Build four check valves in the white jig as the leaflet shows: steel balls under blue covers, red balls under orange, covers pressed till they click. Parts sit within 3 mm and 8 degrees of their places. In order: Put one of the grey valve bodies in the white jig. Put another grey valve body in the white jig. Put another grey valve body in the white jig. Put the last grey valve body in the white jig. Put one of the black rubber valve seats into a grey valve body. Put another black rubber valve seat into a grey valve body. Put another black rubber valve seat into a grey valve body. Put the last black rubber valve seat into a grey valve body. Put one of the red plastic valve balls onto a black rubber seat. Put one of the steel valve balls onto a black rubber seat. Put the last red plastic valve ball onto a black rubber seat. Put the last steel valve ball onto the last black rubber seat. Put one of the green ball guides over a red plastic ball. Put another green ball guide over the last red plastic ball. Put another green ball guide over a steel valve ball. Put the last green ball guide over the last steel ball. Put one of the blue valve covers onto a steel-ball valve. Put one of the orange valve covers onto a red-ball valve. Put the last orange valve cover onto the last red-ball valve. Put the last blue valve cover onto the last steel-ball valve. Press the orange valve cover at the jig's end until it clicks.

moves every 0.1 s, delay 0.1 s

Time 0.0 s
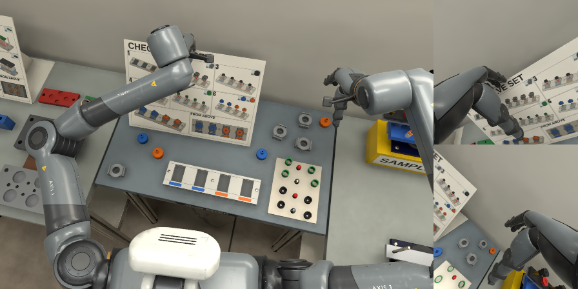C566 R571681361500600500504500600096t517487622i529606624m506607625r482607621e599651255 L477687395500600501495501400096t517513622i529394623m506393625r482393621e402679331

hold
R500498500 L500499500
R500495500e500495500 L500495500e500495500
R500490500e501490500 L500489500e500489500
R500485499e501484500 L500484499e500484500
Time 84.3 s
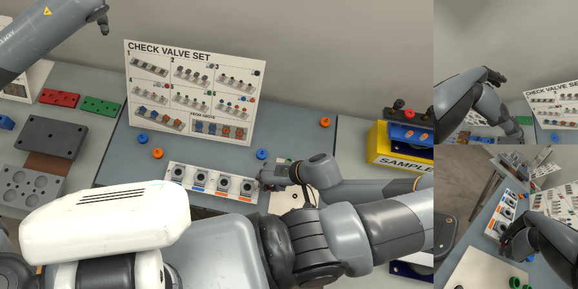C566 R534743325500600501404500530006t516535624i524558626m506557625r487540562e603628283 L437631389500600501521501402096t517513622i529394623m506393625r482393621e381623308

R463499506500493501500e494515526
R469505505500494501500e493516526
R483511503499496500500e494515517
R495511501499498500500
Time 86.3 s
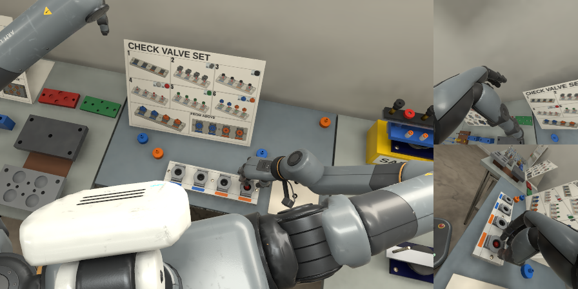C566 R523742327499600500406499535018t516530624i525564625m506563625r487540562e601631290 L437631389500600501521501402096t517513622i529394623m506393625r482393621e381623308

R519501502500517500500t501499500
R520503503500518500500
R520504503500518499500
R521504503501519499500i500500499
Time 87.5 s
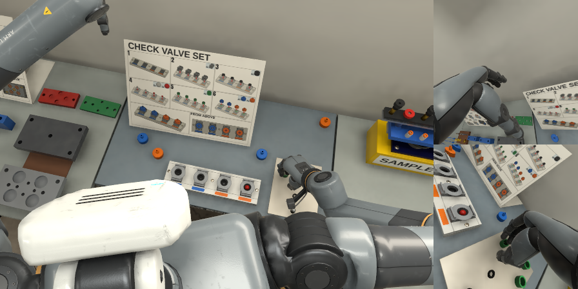C566 R552745332499600501468499595024t517526623i525568624m506567625r487540566e605635264 L437631389500600501521501402096t517513622i529394623m506393625r482393621e381623308

R519505503500518499500e499508493
R517507503500516500500
R511506502500511500500
hold
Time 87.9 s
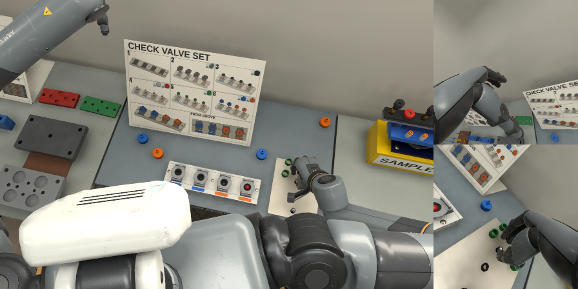C566 R560748334499600500493499600024t517526623i525568624m506567625r487540566e605638261 L437631389500600501521501402096t517513622i529394623m506393625r482393621e381623308

R500500500
hold
Rt500501500m500499500
R500506500t500505500i500496500m500495500
R500515500
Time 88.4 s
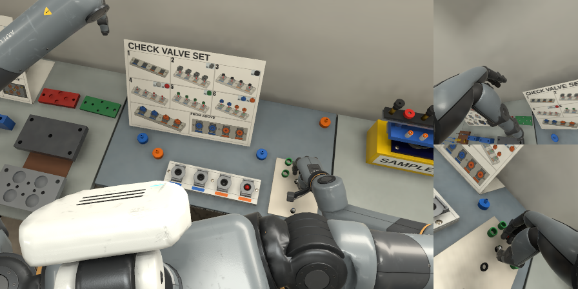C566 R560748334500600501495499600024t517527623i525567624m506566625r487540566e605639260 L437631389500600501521501402096t517513622i529394623m506393625r482393621e381623308

R500514500m500495500
R500506500t500504500i500496500m500495500
Rt500504500i500496500m500495500
Rt500504500m500495500
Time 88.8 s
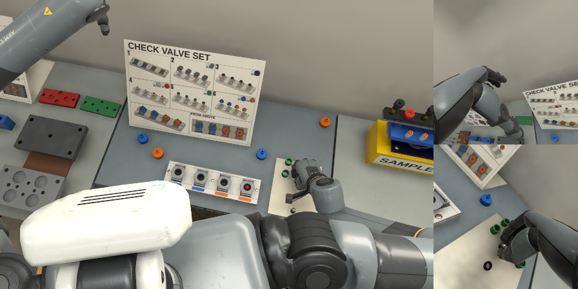C566 R560753334500600501495499600013t517532624i525563624m506560625r487540566e604644259 L437631389500600501521501402096t517513622i529394623m506393625r482393621e381623308

Rt500499500i500496500m500494500
Ri500496500m500494500
Rm500499500
Ri500496500m500501499
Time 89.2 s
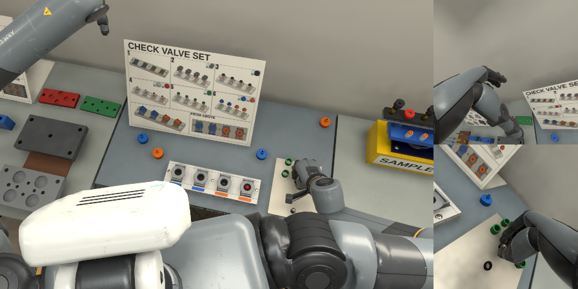C566 R560753334500600501495499600008t517531624i524558624m506554625r487540566e604644259 L437631389500600501521501402096t517513622i529394623m506393625r482393621e381623308

R500496500t500502500i500501500m500498499
R499491499t500505499i500499500m500495499r500500499
R492485499500495500500t500506499r500500497
R481480500500488500500i500498499
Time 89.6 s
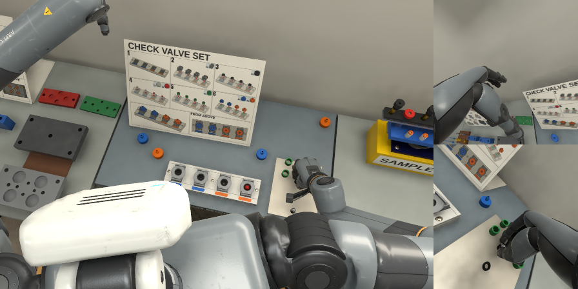C566 R560750334500600501494499600007t517532624i524558625m506553625r487540566e604642259 L437631389500600501521501402096t517513622i529394623m506393625r482393621e381623308

R471483501500483500500t500505499i500496499r500500497e502481520
R465489501500481500500i500497499m500498499r500501498
R461494501500481500500i500499500r500501498
R460496501500481500500t500501501i500499501m500501501r500500504
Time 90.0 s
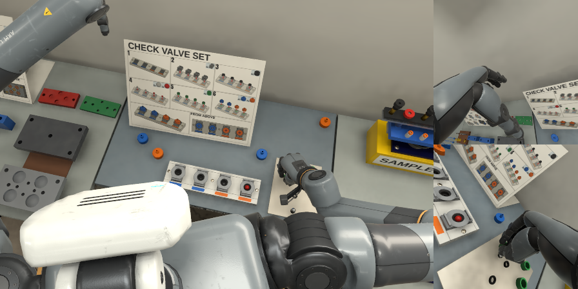C566 R546744334500600501469499595000t517537623i524555624m506550624r487541562e605635267 L437631389500600501521501402096t517513622i529394623m506393625r482393621e381623308

R461497501500481500500t500502501i500497501m500502501
R461498501500481500500t500503501
R460498501500481500500t500505500
R460497501499482500500t500503499i500497499m500499499
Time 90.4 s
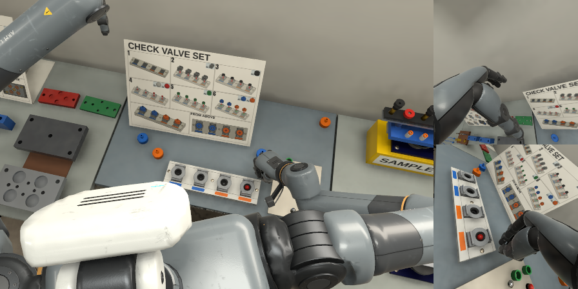C566 R531743334500600501446499584000t517538624i524553625m506551625r487540566e604640276 L437631389500600501521501402096t517513622i529394623m506393625r482393621e381623308

R474498500499488500500t500504499i500497499m500498499r500500498
R491499500r500500497
Rt500504499i500497499
R501499499500500501500r500500497
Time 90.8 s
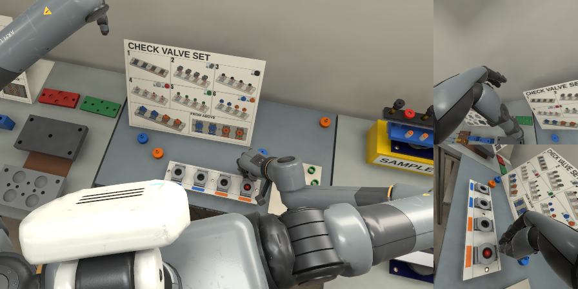C566 R519742334500600501431500573000t517540624i524552625m506550624r487540564e602643283 L437631389500600501521501402096t517513622i529394623m506393625r482393621e381623308

Rr500501498
Rr500501498
hold
hold
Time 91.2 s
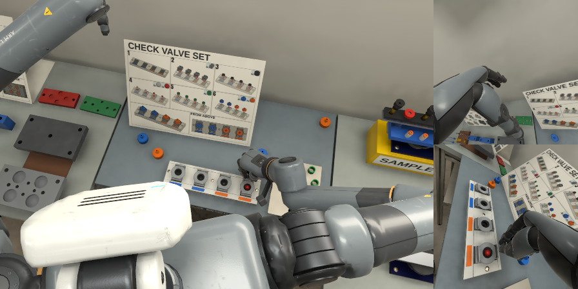C566 R520742334500600501431499573000t517540624i524552625m506550624r487541562e603643282 L437631389500600501521501402096t517513622i529394623m506393625r482393621e381623308

hold
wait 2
R511501499500505500500t501503499i500498499
R522502499500511500500t500498499i500503500m500505500r500499501
R530503499500515500500t500490500i501511501m500513501r500499504
